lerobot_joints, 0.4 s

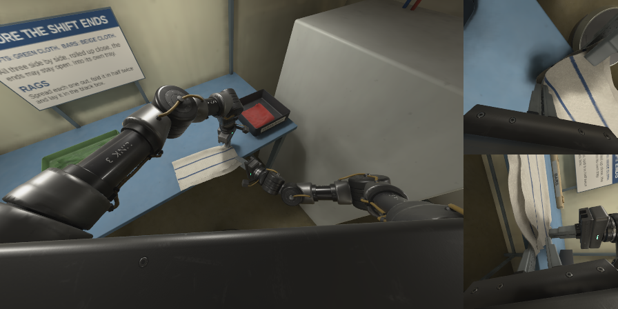R joints 35 34 -98 100 35 -21 -47, 501 -56 18, 73 61 -30, 23 19 95, 19. L joints 82 -17 -129 40 -59 22 39, 595 -8 21, 0 0 -100, -90 44 0, 2. Torso joints 838. Base. Head -3 57. Camera 120 -4 670, 54 -3 -84, -5 -100 0
{"right_j1.pos": 35.5, "right_j2.pos": 33.5, "right_j3.pos": -98.0, "right_j4.pos": 99.8, "right_j5.pos": 35.3, "right_j6.pos": -21.0, "right_j7.pos": -46.8, "right_grip.pos": 18, "left_j1.pos": 81.7, "left_j2.pos": -16.5, "left_j3.pos": -129.0, "left_j4.pos": 39.7, "left_j5.pos": -58.6, "left_j6.pos": 21.5, "left_j7.pos": 38.9, "left_grip.pos": 2, "t1.pos": 837.9, "forward.pos": 0.0, "left.pos": 0.0, "turn_left.pos": 0.0, "pan.pos": -2.9, "tilt.pos": 57.4}

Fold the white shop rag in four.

{"right_j1.pos": 35.0, "right_j2.pos": 33.5, "right_j3.pos": -98.1, "right_j4.pos": 99.1, "right_j5.pos": 35.6, "right_j6.pos": -20.2, "right_j7.pos": -46.8, "right_grip.pos": 7, "left_j1.pos": 81.7, "left_j2.pos": -16.5, "left_j3.pos": -129.0, "left_j4.pos": 39.7, "left_j5.pos": -58.6, "left_j6.pos": 21.5, "left_j7.pos": 38.9, "left_grip.pos": 1, "t1.pos": 837.9, "forward.pos": 0.0, "left.pos": 0.0, "turn_left.pos": 0.0, "pan.pos": -3.0, "tilt.pos": 57.4}
